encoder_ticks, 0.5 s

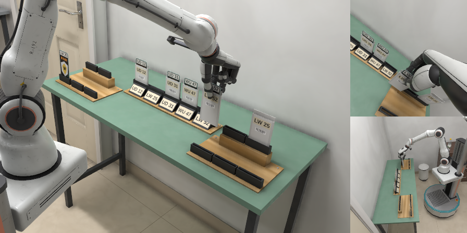R joints 48 13 105 31 40 -74, 540 -384 206, 6 -1 -100, 97 -24 6, 0, tips 22 56 176, 31 77 178, 4 75 177, -13 58 84, -29 54 77. Torso joints 492. Base. Camera -580 -690 770, 81 32 -50, 39 -92 5
2597,2193,3248,2404,2499,1206,0,22,56,176,31,77,178,4,75,177,-13,58,84,-29,54,77,492,0,0,2048

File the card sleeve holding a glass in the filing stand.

2484,2278,3131,2325,2469,1374,0,25,95,158,30,59,170,7,55,166,-14,58,84,-28,54,78,492,0,0,2048
